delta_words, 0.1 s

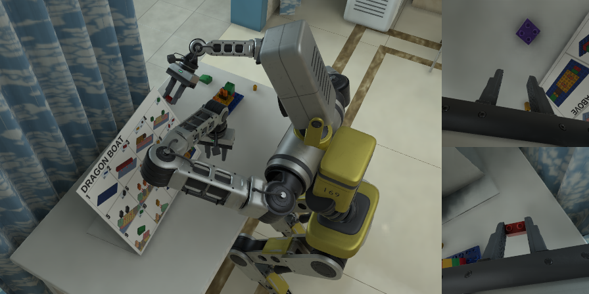R -189 1203 1156, -50 68 -54, -74 0 68, 31. L -21 1193 891, 0 100 0, -98 0 21, 40. Base. Camera 1274, 0 79 61, 100 0 0

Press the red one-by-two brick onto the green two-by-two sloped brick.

R right 53 up 15 away 19 ccw 3 close 31 L right 0 tipaway 0 B500500500
